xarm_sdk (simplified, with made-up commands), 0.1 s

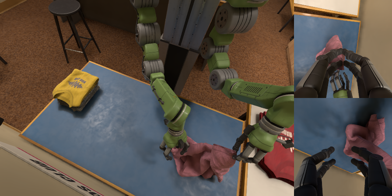R 563 186 930, 25 25 -94, -72 70 0, 42, tips 19 -29 147, 18 30 147, -18 29 147, -18 -29 147. L 517 398 1066, 44 0 -90, 90 0 44, 0, tips 18 3 147, 18 -6 149, -18 -7 148, -18 8 148. Base. Camera 763 94 1615, -51 -17 -85, -40 91 6
right.set_servo_cartesian([563.0, 186.2, 930.0, 180.0, 20.7, -134.1])
right.set_gripper_position(285)
right.move_thumb(18.8, -28.7, 146.8)
right.move_index(18.4, 29.5, 146.9)
right.move_middle(-18.4, 29.4, 146.9)
right.move_ring(-18.4, -28.8, 146.8)
left.set_servo_cartesian([516.8, 398.5, 1065.9, 153.9, 0.0, 89.8])
left.set_gripper_position(0)
left.move_thumb(18.0, 3.2, 147.0)
left.move_index(18.4, -5.7, 148.6)
left.move_middle(-18.4, -6.8, 147.8)
left.move_ring(-18.4, 7.8, 147.8)
base.move(0.0, 0.0, 0.0)

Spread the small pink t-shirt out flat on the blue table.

right.set_servo_cartesian([568.8, 211.3, 916.2, 180.0, 22.7, -138.6])
right.set_gripper_position(286)
right.move_thumb(18.8, -28.6, 146.8)
right.move_index(18.4, 29.7, 146.9)
right.move_middle(-18.4, 29.5, 146.9)
right.move_ring(-18.4, -28.6, 146.9)
left.set_servo_cartesian([516.8, 398.7, 1065.7, 153.9, 0.1, 89.8])
left.move_thumb(18.1, -24.4, 128.8)
left.move_index(18.4, 36.3, 117.7)
left.move_middle(-18.4, 33.4, 118.5)
left.move_ring(-18.4, -32.0, 119.1)
base.move(-0.1, 0.0, 0.0)
